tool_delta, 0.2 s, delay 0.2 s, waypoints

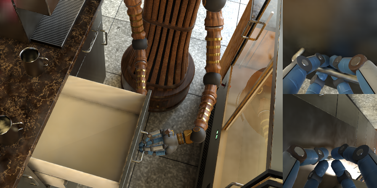R -98 1803 734, -72 39 -58, 29 -59 -76, 14, tips 0 -17 179, 17 0 178, 0 17 179, -17 0 178. L 100 1508 543, -96 24 -16, -28 -61 74, 6, tips 0 11 179, 12 -1 180, -1 -15 182, -10 -1 180. Camera 2325, 5 87 49, 100 -6 0

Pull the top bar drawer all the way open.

R497498503501501500499t500500500i500500500m500500500r500500500 L503498489501501500543t500523500i522500499m503478497r476499499
